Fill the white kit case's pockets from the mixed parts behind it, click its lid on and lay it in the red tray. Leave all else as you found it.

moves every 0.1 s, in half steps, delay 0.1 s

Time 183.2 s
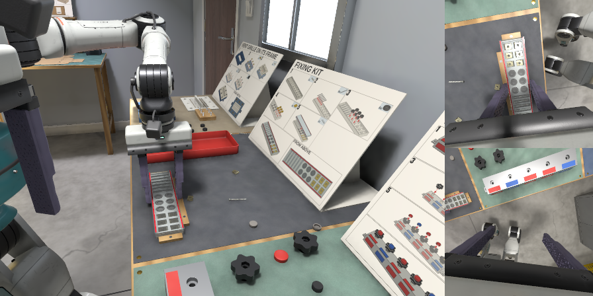C526 R455553302500600500485500401128e427496233 L473600391501600500404501472057e454517462

hold
L500510500
L500504500
L500502500
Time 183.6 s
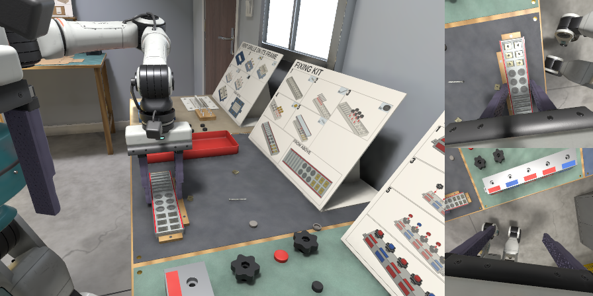C526 R455553302500600500485500401128e427497233 L473600391500600500404500472057e454518463

hold
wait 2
L500492500
L500482500
L500466500
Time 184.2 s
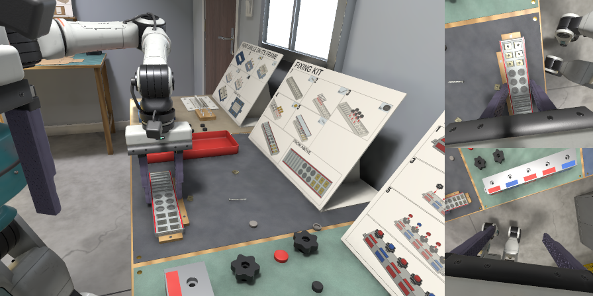C526 R455553302500600500485500401128e427497233 L473599391500600500404500472057e454517463

L500456504500498500500
L501462519500486500500
L503472537500474500500
L504478556500464500500
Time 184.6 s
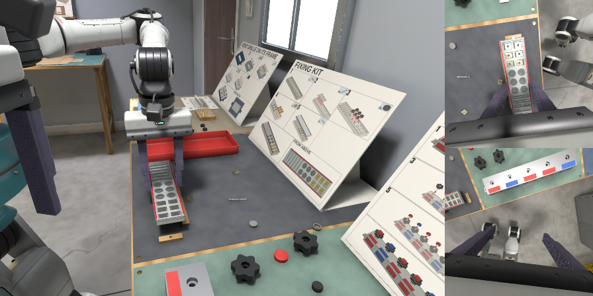C526 R455553302500600500485500401128e427497233 L473591394500600500406500465057e450515467

L507482570500454500500
L507486581501446502500
L508488589503442501500
L509488597502438499500
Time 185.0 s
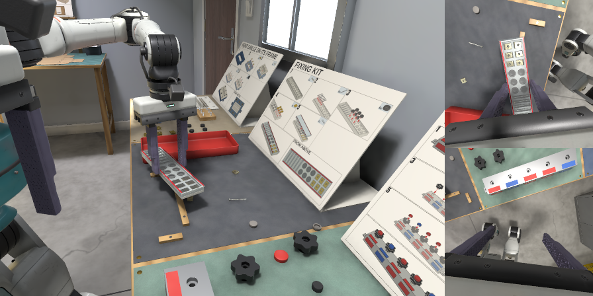C526 R455553302500600500485500401128e427497233 L474587410500600499425499433057e436516477

L509490602502434499500
L509494602500434500500
L508498600502434499500
L509502597502436499500
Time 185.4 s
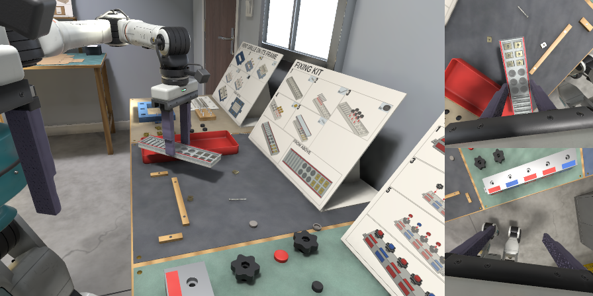C526 R455553302500600500485500401128e427497233 L477586432500600499467499406057e419518484

L509504593502440499500
L507508585501446502500
L505510575501452502500
L506512560502460499500
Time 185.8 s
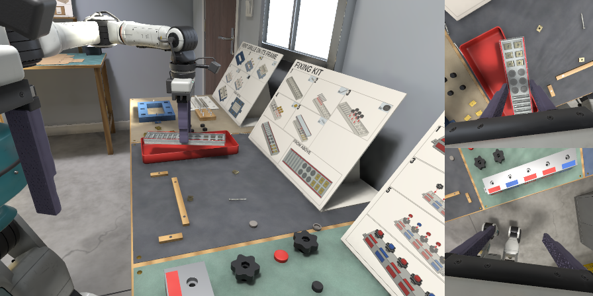C526 R455553302500600500485500401128e427497233 L479587452499600499510499401057e411519486

L504514545502470499500
L501510525502484499500
L501502508
hold
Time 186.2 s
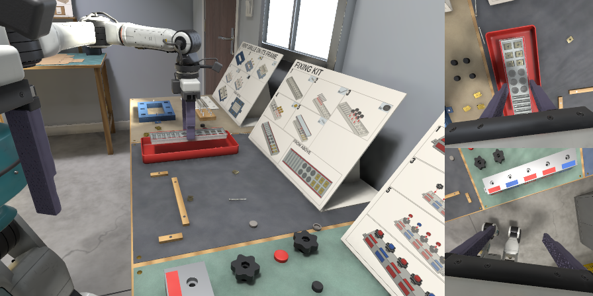C526 R455553302500600500485500401128e427497233 L479590460500600500529500404057e409520486

L502498499500500500500
hold
L499512498
L499530498
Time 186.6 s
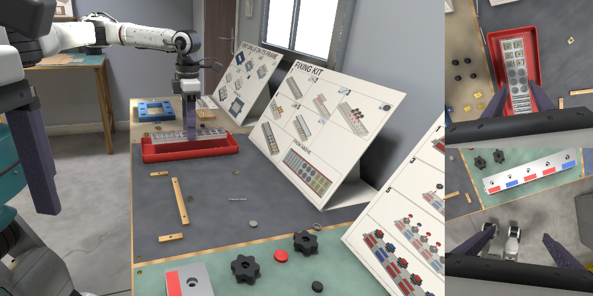C526 R455553302500600500485500401128e427497233 L479589460500600500529500404057e409520486

L500536500
L500528500
L500520500
L500516500
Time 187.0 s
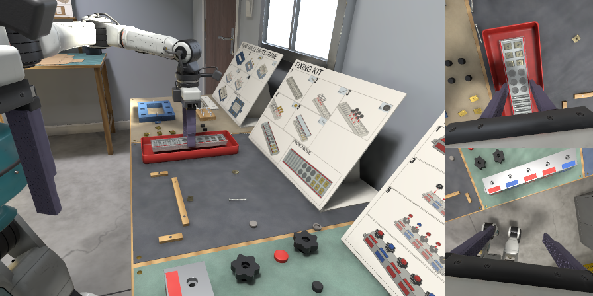C526 R455553302500600500485500401128e427497233 L479596460500600500529500404057e410520486

L500512500
L500508500500500500515
L500504500
hold
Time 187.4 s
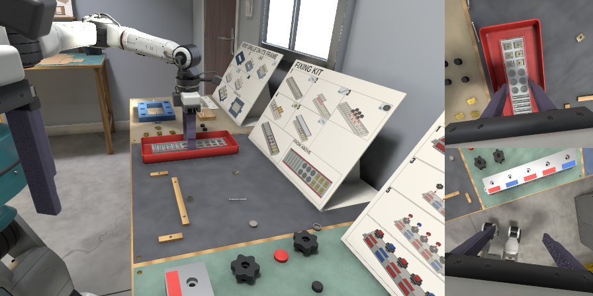C526 R455553302500600500485500401128e427497233 L480599460500600500529500404057e410520486

hold
hold
hold
hold
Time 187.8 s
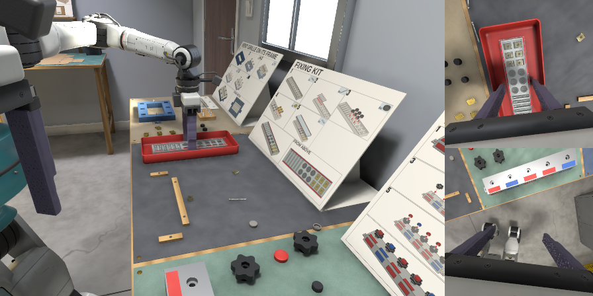C526 R455553302500600500485500401128e427497233 L479599460500600500529500404072e410520486

L500492500
L500478500
L497458499
L493442498
